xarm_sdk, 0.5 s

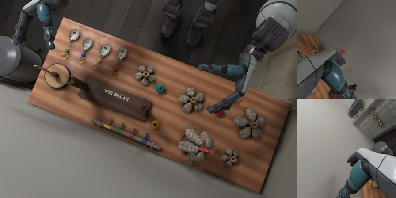R 634 -421 348, 97 21 -15, 15 -91 -38, 119, tips 21 -14 152, 29 130 154, 6 122 154. L 570 153 324, 56 -82 -14, -77 -57 29, 119, tips 21 14 152, 30 -130 154, 6 -130 154. Base. Camera 730 10 1166, -7 -3 -100, -36 93 0
right.set_servo_cartesian([634.4, -421.5, 348.1, -111.0, -65.9, -58.2])
right.set_gripper_position(848)
right.move_thumb(21.3, -13.5, 151.9)
right.move_index(28.7, 129.5, 153.5)
right.move_middle(5.7, 121.7, 154.1)
left.set_servo_cartesian([569.7, 153.1, 323.9, 115.2, -71.3, 10.2])
left.set_gripper_position(850)
left.move_thumb(21.3, 13.5, 151.9)
left.move_index(29.9, -129.6, 153.6)
left.move_middle(5.8, -130.1, 154.5)
base.move(0.0, 0.0, 0.0)

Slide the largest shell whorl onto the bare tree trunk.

right.set_servo_cartesian([634.5, -421.4, 348.1, -111.0, -65.9, -58.2])
right.set_gripper_position(597)
right.move_index(21.7, 129.5, 152.5)
right.move_middle(8.7, 54.2, 93.9)
left.set_servo_cartesian([569.8, 153.2, 323.8, 115.2, -71.3, 10.2])
